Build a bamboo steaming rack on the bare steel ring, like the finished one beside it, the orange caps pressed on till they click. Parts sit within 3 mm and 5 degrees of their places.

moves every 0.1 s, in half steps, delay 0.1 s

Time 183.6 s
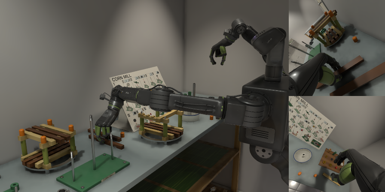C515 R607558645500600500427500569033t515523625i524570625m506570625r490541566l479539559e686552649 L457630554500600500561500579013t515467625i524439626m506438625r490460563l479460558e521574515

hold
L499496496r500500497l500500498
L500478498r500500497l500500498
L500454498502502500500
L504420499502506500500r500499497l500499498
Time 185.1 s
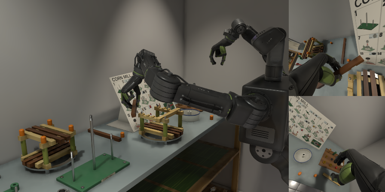C515 R607558645500600500427500569033t515523625i524570625m506570625r490541566l479539559e686552649 L495591562524597498597476494013t515467625i524439626m506438625r490458556l478458551e521555488

L621500528495570480500e499502508
L615508527494560483500e498502516
L600514523494548487500e499500522
L569522517497532490500e497508521
L540522509499518494500e497508510
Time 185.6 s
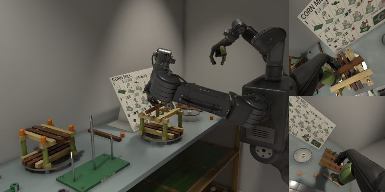C515 R608558645500600500427500569033t515523625i524570625m506570625r490541566l479539559e686552649 L524593568530593478576463447013t515467625i524439626m506438625r490458556l478458551e521554490

L516514502e499506504
L506504497500502498500
hold
hold
hold
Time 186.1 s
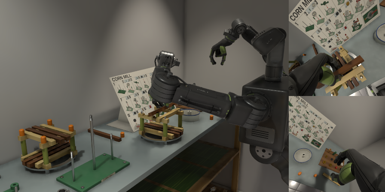C515 R607558645500600500427500569033t515523625i524570625m506570625r490541566l479539559e686552649 L527595568531592476572461443013t515467625i524439626m506438625r490458556l478458551e521556491

L502506500501496504500
L502516500501494506500
L502518498
L499514496
L497510494
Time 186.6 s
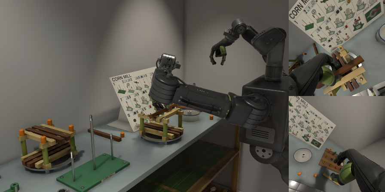C515 R608558645500600500427500569033t515523625i524570625m506570625r490541566l479539559e686552649 L527598569529593477575463445013t515467625i524439626m506438625r490458556l478458551e521557491

L497506494
L502504498
L504502501
L502500500
L500500498
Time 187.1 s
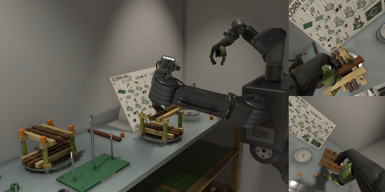C515 R607558645500600500427500569033t515523625i524570625m506570625r490541566l479539559e686552649 L527600569529593477575463445013t515467625i524439626m506438625r490458556l478458551e520558491

hold
hold
hold
hold
hold
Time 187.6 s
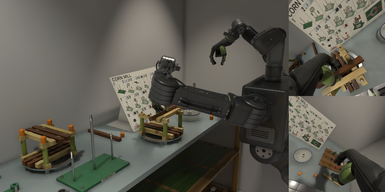C515 R608558645500600500427500569033t515523625i524570625m506570625r490541566l479539559e686552649 L527601568529593477575463445013t515467625i524439626m506438625r490458556l478458551e520558491

hold
hold
L499498496
hold
hold
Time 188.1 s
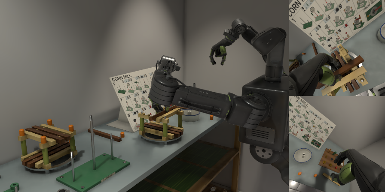C515 R608558645500600500427500569033t515523625i524570625m506570625r490541566l479539559e686552649 L527601568529593477575463445013t515467625i524439626m506438625r490458556l478458551e520558490

hold
L500498498t502494498i499503499m500502499
L498496500t499500500i500501500m500501500
Lt500502500i500498500m500498500
Lt500504500i500496500m500496500
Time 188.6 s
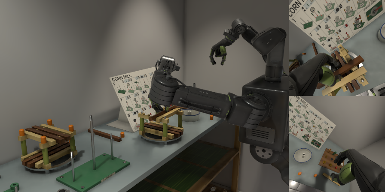C515 R608558645500600500427500569033t515523625i524570625m506570625r490541566l479539559e686552649 L526600568529593477575463445015t515469625i524438626m507438625r490458556l478458551e520558490

Lt500507500i500492500m500492500r500501502l500501501
L500496498i500494500m500495500r500502506l501502505
L498484498t500503500r500501505l500501503
L498472500i499500500l501501505
L496464503r500500502l501501504
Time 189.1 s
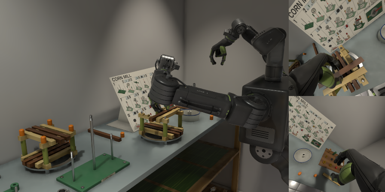C515 R607558645500600500427500569033t515523625i524570625m506570625r490541566l479539559e686552649 L526598569529593477575463445029t514475625i524431626m507431625r490459561l478460555e520557491

L498464502r500500502
L500476500r500500502l500501502
Lr500500502l500500502
Lr500500502
Lr500500502
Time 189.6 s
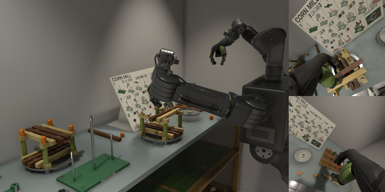C515 R608558645500600500427500569033t515523625i524570625m506570625r490541566l479539559e686552649 L525593569529593477575463445028t514475625i523432626m507431625r490459564l478461559e521555492

hold
hold
L495482495500506500500t501502500i500498500m500498500
L487466492500514500500
L466458484500526500500
